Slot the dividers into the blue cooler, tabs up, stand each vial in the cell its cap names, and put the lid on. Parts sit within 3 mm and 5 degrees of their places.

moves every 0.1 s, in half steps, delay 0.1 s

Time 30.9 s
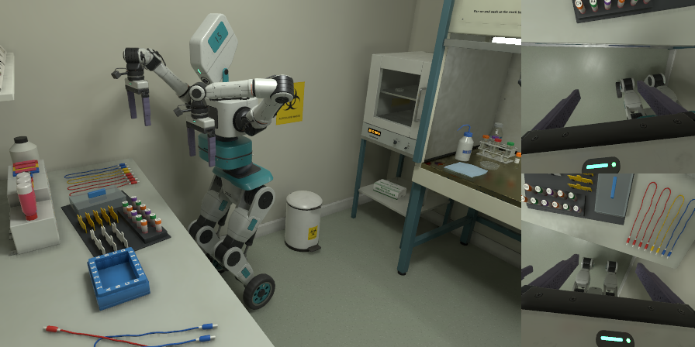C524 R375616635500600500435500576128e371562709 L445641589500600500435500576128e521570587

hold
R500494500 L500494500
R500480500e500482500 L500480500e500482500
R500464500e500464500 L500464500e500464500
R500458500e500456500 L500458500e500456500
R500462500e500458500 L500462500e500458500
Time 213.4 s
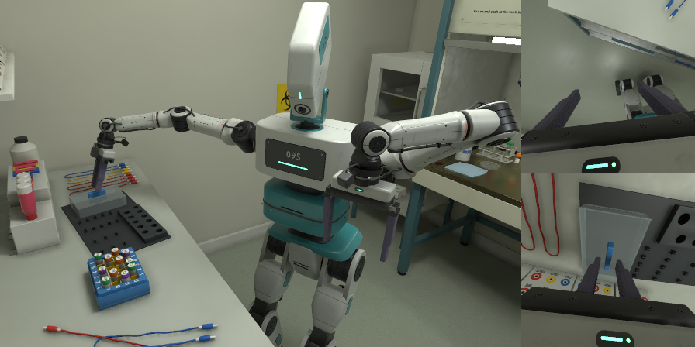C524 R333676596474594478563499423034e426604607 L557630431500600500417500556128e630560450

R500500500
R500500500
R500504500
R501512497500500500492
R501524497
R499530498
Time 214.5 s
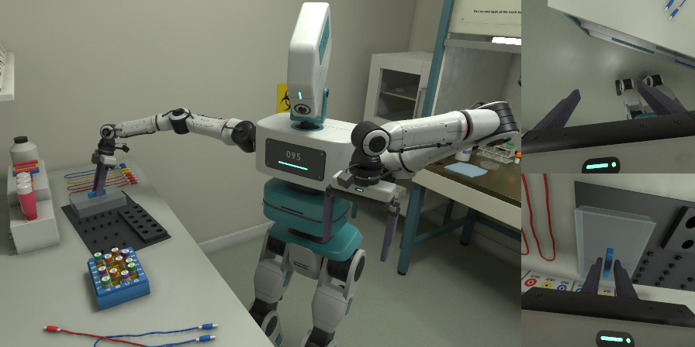C524 R333683595474594478563500423026e425606606 L557630431500600500417500556128e630560450

R500500500500500500474
hold
hold
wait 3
R500488500
R500476500
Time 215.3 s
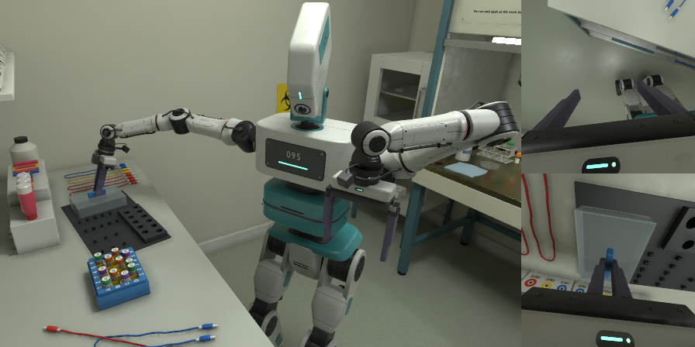C524 R333683595474594478563500423014e425606606 L557630431500600500417500556128e630560450

R500452500
R503430496
R508414485
R516414468500504500500e518480525
R526436448500516500500e526476532
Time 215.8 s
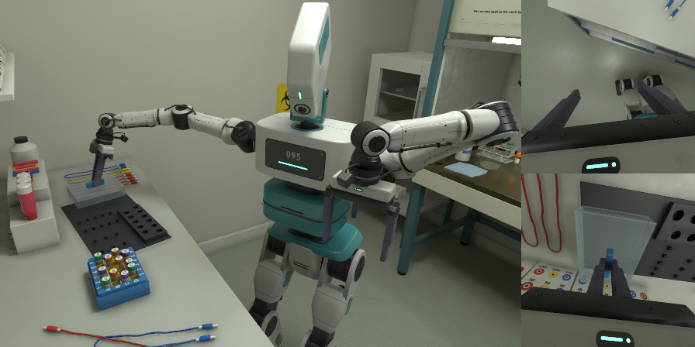C524 R334669594474594479563500422014e427602608 L557630431500600500417500556128e630560450

R535464430498528501500e529468533
R542486420497534499500e524466522
R543494418497536499500e514476511
R543498418497536499500
R543500418497536499500
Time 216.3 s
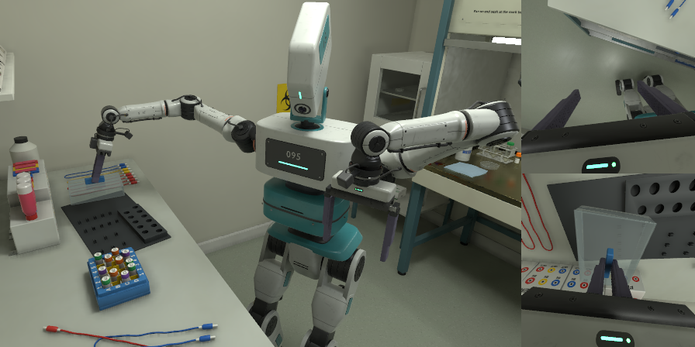C524 R343660576469594486541501409014e433594615 L557630431500600500417500556128e630559450

R543500418499538498500
R543500418499538498500
R543500418497536499500
R544498420498536501500
R542498420500536500500
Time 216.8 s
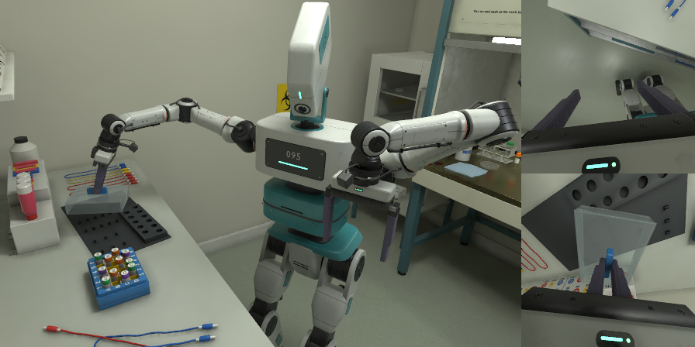C524 R354660553466594497508500400014e429598610 L557630431500600500417500556128e630559450

R542500420499536498500
R544500420497536499500
R544498420498536501500
R544498420500536500500
R546502419500536500500e478532402
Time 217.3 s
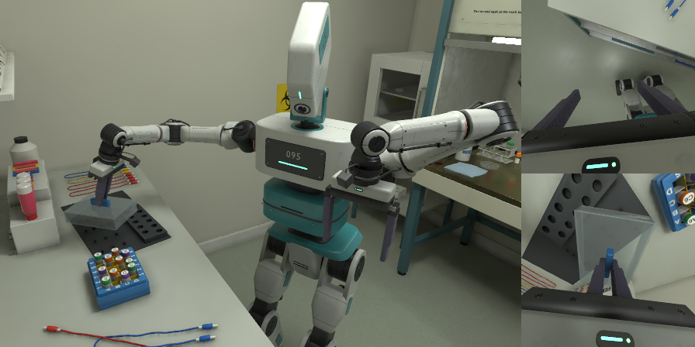C524 R366660531467594509474499404014e418617591 L557630431500600500417500556128e630559450

R546502419500536500500e483508408
R544498420500536500500e488490413
R546500419499536498500e491474416
R546500419498536501500e495462414
R546498420498536501500e501464413
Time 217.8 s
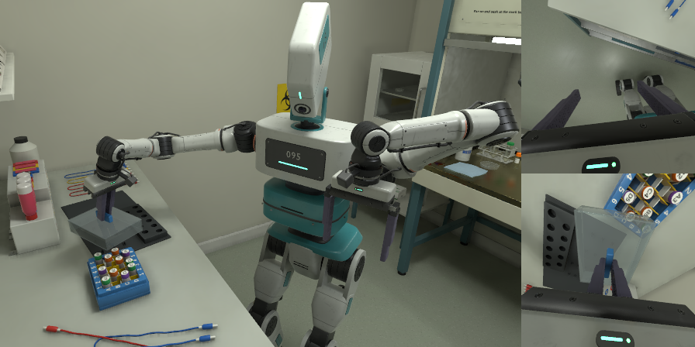C524 R378660509472594520442500418014e413618565 L557630431500600500417500556128e630559450

R546498420497536499500e507464412
R546500419497536499500e514468409
R546502419498534501500e522474410
R541508428500524500500e524472420
R533510440500514500500e524472438 Le501498497
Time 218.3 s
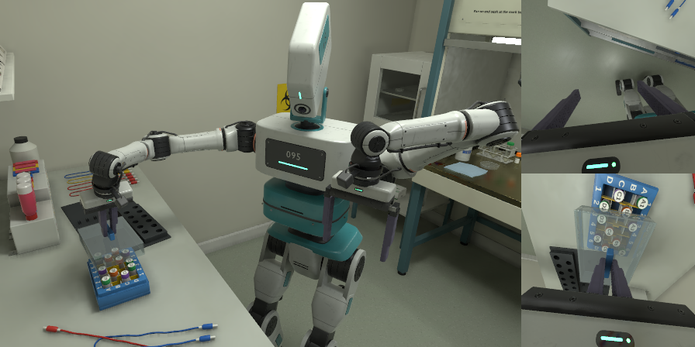C524 R390660487481594528418500443014e416610541 L557630431500600500417500556128e630559450

R521512459498508501500e517484461
R512514479e508496480
R506510493e502500495
Re500496500
R500498500
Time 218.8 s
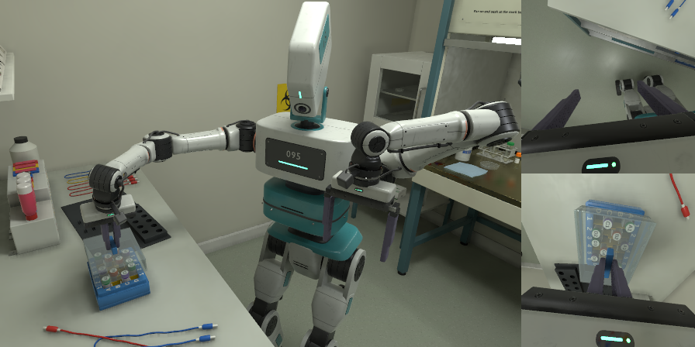C524 R395664477483594529414500449014e420606531 L557630431500600500417500556128e630559449

hold
hold
hold
R500510500
R499520498
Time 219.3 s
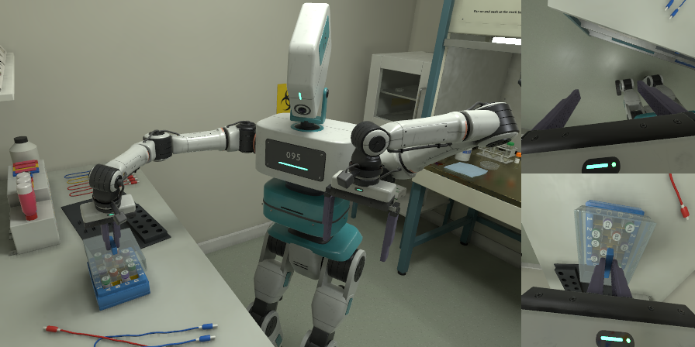C524 R395663477483594529414500449014e420605531 L557630431500600500417500556128e630560450

R500524500e500502496
R500522500e500494500
R500524500
R500526500
R500524500
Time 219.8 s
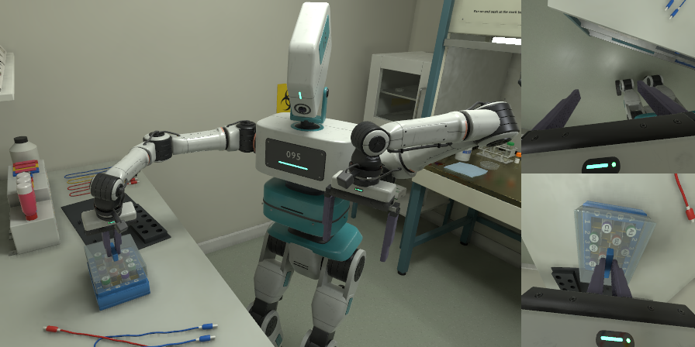C524 R395670477483594529414500449014e420606531 L557630431500600500417500556128e630560449

R500520500
R500510500
hold
hold
R500504500500500500512
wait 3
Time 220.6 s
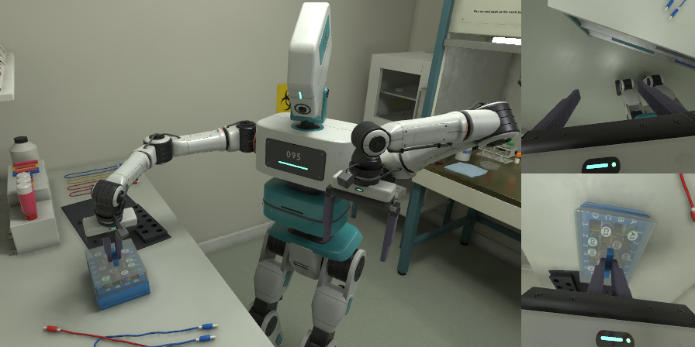C524 R395674477482594529414500449014e420608531 L557630431500600500417500556128e630560449

R500504500
hold
R500494500500500500534
R500486500
R502472499
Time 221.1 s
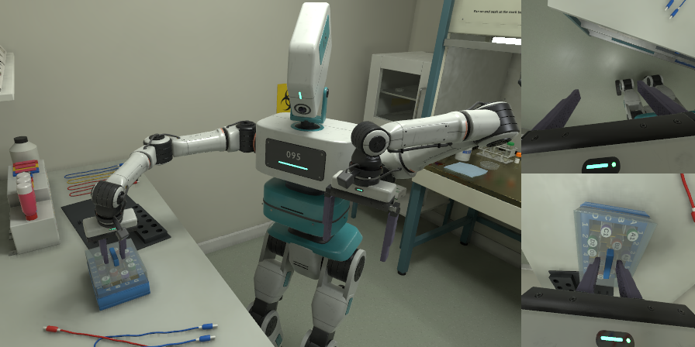C524 R395674477482594529414500449046e420608531 L557630431500600500417500556128e630560449

R502454499
R509440509e496466511
R525432524e491446528
R542438542e487436548
R555454556e487440557
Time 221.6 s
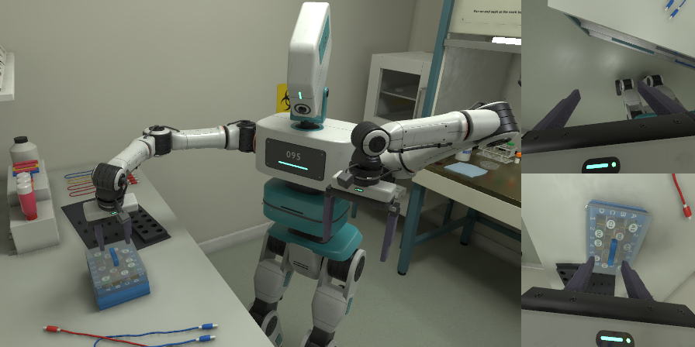C524 R397661479482594529414499449060e419600534 L557630431500600500417500556128e630560449

R563472563e491444560
R567484566e495448560
R562488561e501450553
R553490552e504458542
R540494538e503476530
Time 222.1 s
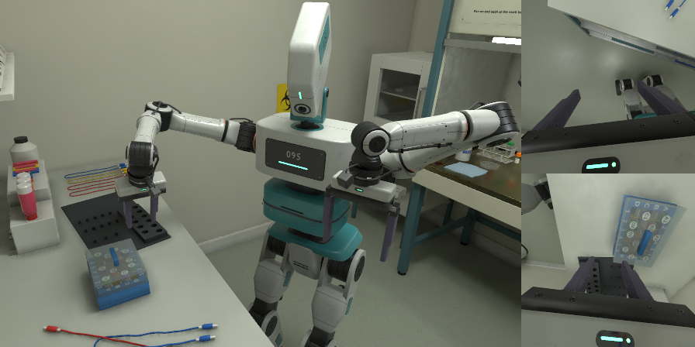C524 R412653493481594529414499449060e417585550 L557630431500600500417500556128e630560449

R527498525
R513498514
hold
hold
hold
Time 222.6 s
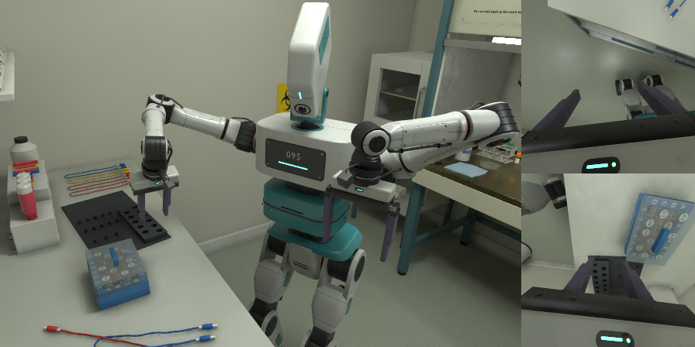C524 R420652501482594529414500449060e418582555 L557630431500600500417500556128e630560449

hold
hold
hold
hold
hold
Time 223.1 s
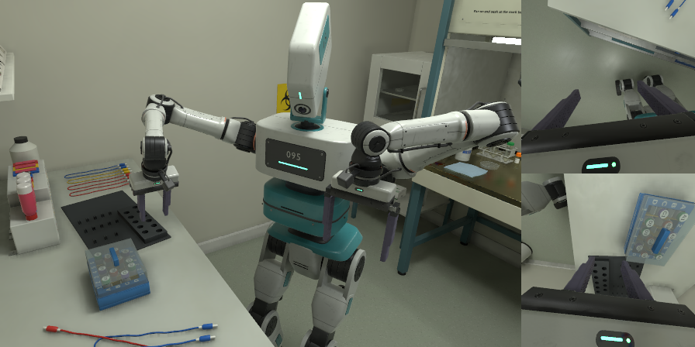C524 R420652501482594529414500449060e418582555 L557630431500600500417500556128e630560449

hold
hold
hold
hold
hold
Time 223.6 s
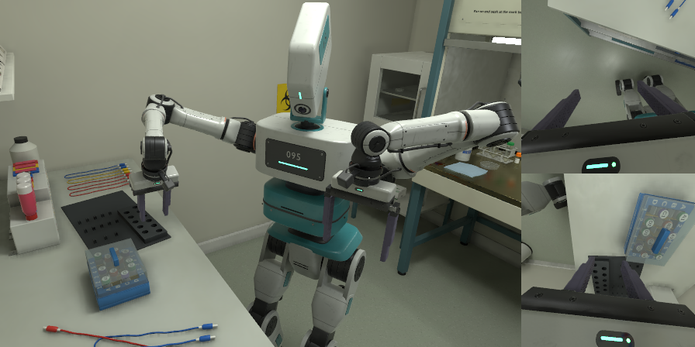C524 R420652501482594529414500449060e418582555 L557630431500600500417500556128e630560449

done
